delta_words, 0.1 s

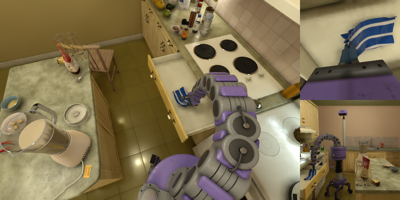R 310 952 498, -3 100 9, -32 -10 94, 3. Base. Camera 1784, 0 87 49, 100 0 0

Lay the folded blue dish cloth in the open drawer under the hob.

R right 11 down 21 near 32 tipnear 2 close 3 B500500500
